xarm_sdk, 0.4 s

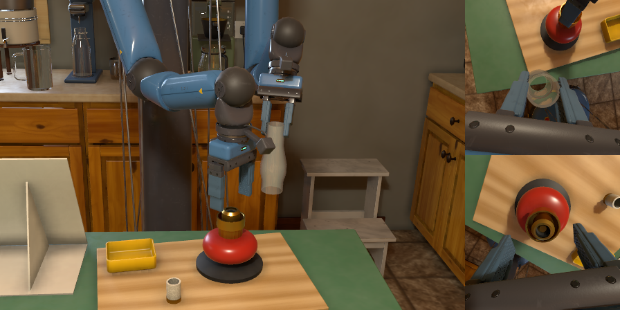R 584 -94 169, 0 0 -100, 48 -88 0, 84. L 473 62 256, 36 -28 -89, -62 -79 0, 39. Base. Camera 1519 -536 643, -85 40 -35, 42 91 3
right.set_servo_cartesian([584.1, -94.0, 169.4, 179.8, 0.0, 28.5])
right.set_gripper_position(760)
left.set_servo_cartesian([472.5, 62.0, 255.9, 179.9, -27.0, -38.2])
left.set_gripper_position(351)
base.move(0.0, 0.0, 0.0)

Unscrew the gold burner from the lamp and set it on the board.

right.set_servo_cartesian([584.7, -93.6, 141.4, 179.8, 0.0, 28.5])
left.set_servo_cartesian([472.5, 62.1, 256.2, 179.9, -27.1, -38.2])
left.set_gripper_position(268)
base.move(0.1, 0.0, 0.0)
